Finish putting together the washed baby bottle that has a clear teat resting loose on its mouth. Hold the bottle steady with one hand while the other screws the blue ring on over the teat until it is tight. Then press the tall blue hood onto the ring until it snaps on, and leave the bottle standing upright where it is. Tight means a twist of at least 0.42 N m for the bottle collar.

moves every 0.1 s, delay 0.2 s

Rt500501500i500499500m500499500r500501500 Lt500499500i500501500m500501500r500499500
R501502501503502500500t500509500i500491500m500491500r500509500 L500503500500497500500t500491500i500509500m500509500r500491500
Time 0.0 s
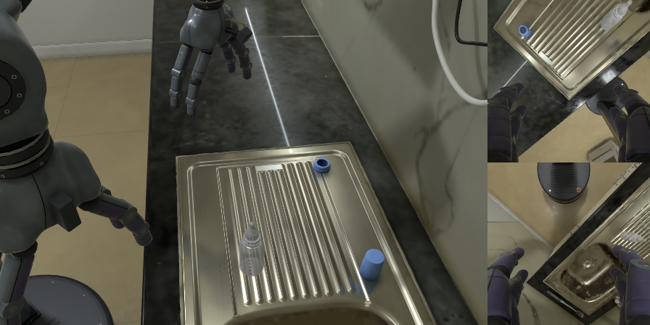C543 R448612325500600500561500579151t522413676i522587676m478587676r478413676e347562291 L481632452500600500439500421151t522588676i522412676m478412676r478588676e403570523

R502505503507505501500t500512500i500488500m500488500r500512500 L500507500500491500500t500488500i500512500m500512500r500488500
R506512505511509501500t500511500i500489500m500489500r500511500 L502515500500484500500t500489500i500511500m500511500r500489500
R510520509516513501500t500507499i500490499m500490499r500510499 L505523500500478500500t500492500i500511500m500511500r500489500
R513527513519515502500t500505500i500489500m500489500r500511500 L512529501500475500500t500495500i500511500m500511500r500489500
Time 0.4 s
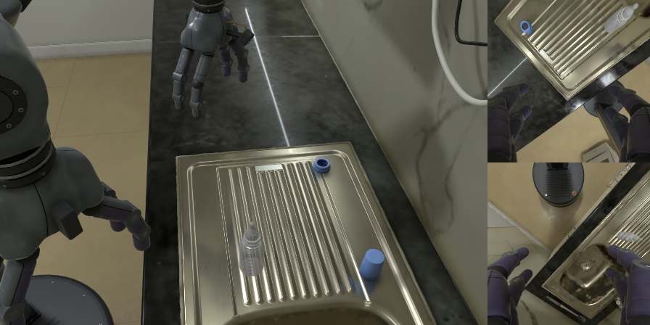C543 R449614326499600507566495575134t522423676i522577676m478577676r478423676e347563290 L481635452500600500447500415135t522577676i522423676m478423676r478577676e403570523

R515531516520516502500t500505500i500489500m500489500r500511500e503524492 L520531503500475500500t500495500i500511500m500511500r500489500
R516533518519516501500t500507500i500488500m500488500r500512500e501525491 L528527504500475500500t500494500i500511500m500511500r500489500
R515534518519515501500t500508500i500489500m500489500r500511500e500528490 L534520505500475499500t500493500i500511500m500511500r500489500
R515534518520515501500t500508500i500490500m500490500r500510500e498529490 L538512505500475499500t500492500i500511500m500511500r500489500
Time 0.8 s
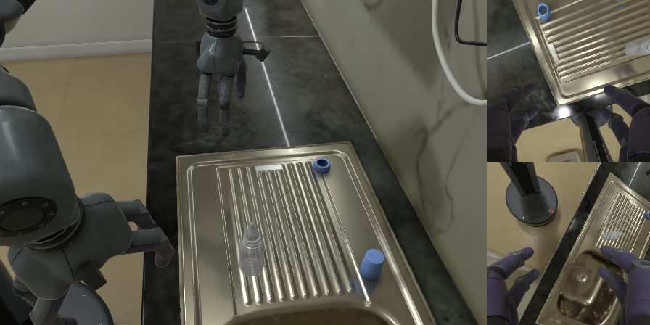C543 R455626333502594534581479554114t522431676i522564676m478564676r478436676e349572287 L488647453499600500482500402114t522569676i522436676m478436676r478564676e407571521

R515534518520516501500t500508500i500495500m500495500r500505500 L540507506500475499500t500492500i500511500m500511500r500489500
R515534518520516501500t500509500i500496500m500496500r500504500 L540503505500474499500t500491500i500512500m500512500r500488500
R514534519519515501500t500505500i500499500m500499500r500501500 L541501505500474499500t500491500i500512500m500512500r500488500
R514533518519515500500t500506500i500485499m500485499r500515499e494532493 L540500506501475499500t500491500i500511500m500511500r500489500
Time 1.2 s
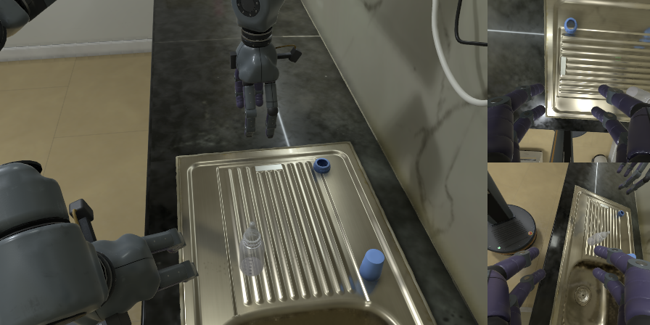C543 R462641343511580559592469525093t522441676i522553676m478553676r478447676e349585283 L505653455499600500522500402091t522559676i522449676m478449676r478551676e418579517

R513532518519515500500t500501500i500499500m500499500r500501500e494530494 L538500506501477499500t500491500i500505500m500505500r500495500
R513532517518515501500t500506499i500493499m500493499r500507499 L537502506501477499500t500489500i500504500m500504500r500496500e525550479
R513533518518515501500t500501500i500506500m500506500r500494500 L537507505501476499500t500489500
R514532519519515500500t500501500 L535512503501476499500t500492498i500515497m500515497r500485497
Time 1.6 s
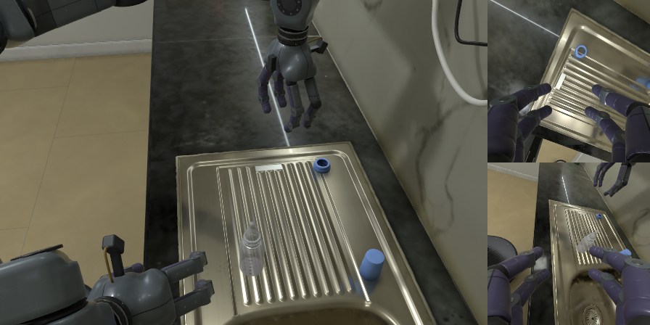C543 R469655352525561575595468495080t522447676i522547676m478547676r478453676e348599281 L523654458499600499557500418068t522548676i522460676m478460676r478540676e430598511

R514534520519515501500 L531522503501475499500t500496500i500501500m500501500r500499500
R516532521519516501500 L526528503501475498500
R517532523519516501500e495553513 L520533503501475498500i500494501m500494501r500506501
R518529525520516500500r500499500 L515536503501475499500
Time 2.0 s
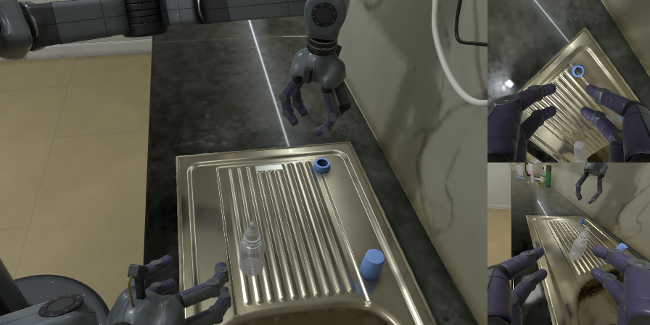C543 R477668360541540582591476465083t522449676i522551676m478551676r478449676e347616282 L537661460499600499584501446052t522538676i522467675m478467675r478533675e440613499

R519528526520516500500 L512538502501474499500
R519525524518515501500 L510536501501474499500
R516521520514513501500e498540527 L508530501501475499500
R512514515509509500500e498532524 L506522501500477499500
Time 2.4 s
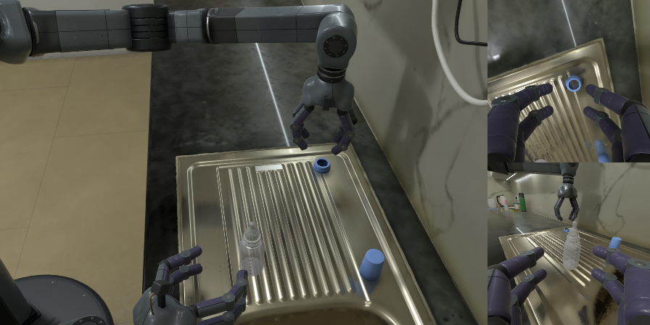C543 R486681371560517578580493440083t522449676i522551676m478551676r478449676e346638290 L544678461499600500598501483056t522538676i522463676m478463676r478537676e443619492

R508508510 L503513500500482499500
R504504506 L501507500500488499500
R502501502
R500500501 L500500500
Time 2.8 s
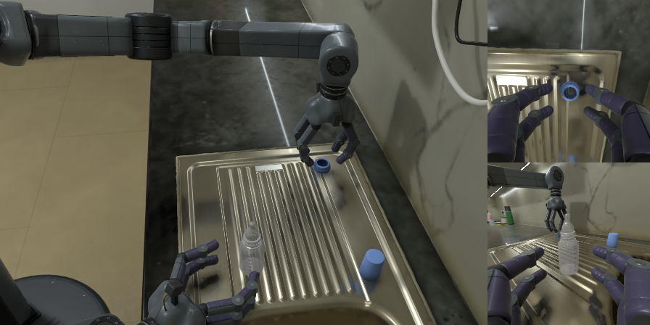C543 R491686377567509573574500432083t522449676i522551676m478551676r478449676e346651300 L546687461500600500599500514056t522538676i522463676m478463676r478537676e444623489

hold
L500499500500500500500
R501500501t500505500i500495500m500495500r500505500 L500501500t500494500i500505500m500505500r500495500
R503501503 L501507501
R506502506t500505500i500495500m500495500r500505500 L502512502i500505500m500505500r500495500
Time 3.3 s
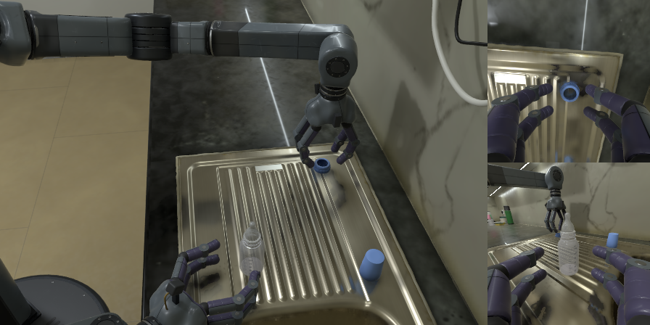C543 R491686377568509573573500432083t522449676i522551676m478551676r478449676e346652300 L546687461500600500599500517056t522538676i522463676m478463676r478537676e444623489

R509503510t500501500 L502515502t500494499i500508499m500508499r500492499
R511503513t500511499i500484498m500484498r500516498 L502515501t500499500i500501500m500501500r500499500
R512504513t500502500i500497500m500497500r500503500 L501511500
R511503512t500501500 L500506500t500502500
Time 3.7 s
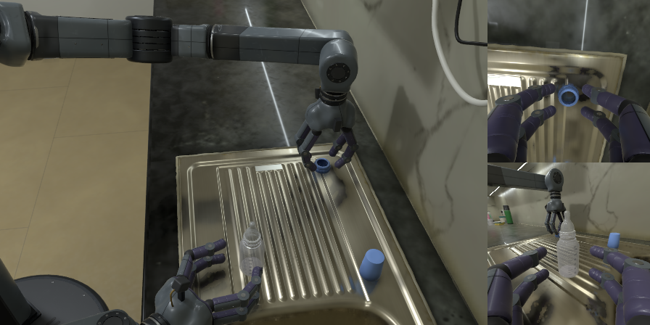C543 R494687380567509573574500432073t522454676i522546676m478546676r478454676e349652303 L547692462500600500599500517043t522531676i522469676m478469676r478531676e444625488

R509502510i500506501m500506501
R507501508t500499500
R505501505
R503500503
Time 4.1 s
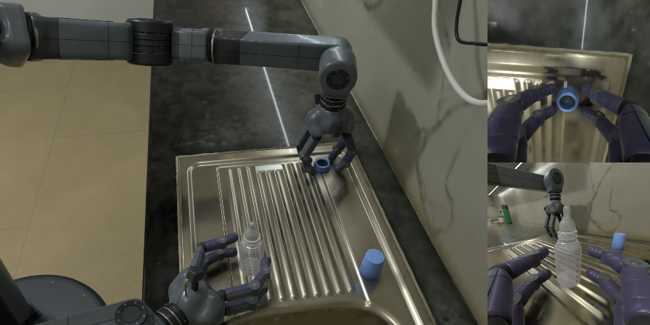C543 R499688385567509573574500432065t522457676i522542676m478542676r478458676e354653310 L547695462500600500599500517043t522531676i522469676m478469676r478531676e444625487

hold
hold
hold
Lt500498500i500502500m500502500r500498500
Lt500495500i500504500m500505500r500496500
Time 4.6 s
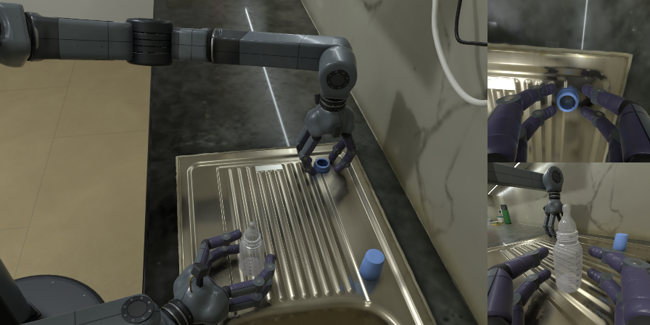C543 R500689387568509573573500432067t522457676i522543676m478543676r478457676e355653312 L547695462500600500599500517043t522531676i522469676m478468676r478531676e444625487

hold
Lt500495500i500504500m500505500r500496500
Lt500495500i500504500m500505500r500496500
Li500504500m500505500r500496500
Lt500495500i500504500m500505500r500496500
